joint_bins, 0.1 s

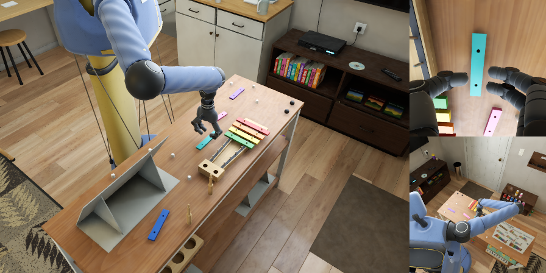R joints 79 60 -115 123 -64 -23 -5, 511 -349 46, 0 0 -100, -89 45 0, 31, tips 0 -28 158, 15 26 160, -15 26 160. Torso joints 861. Base. Camera 700 -1465 1131, -13 71 -70, 98 18 1

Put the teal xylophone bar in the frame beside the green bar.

124 126 128 125 131 125 127 53 128 128 128 128 128 128 128 128 128 128 128 128 128
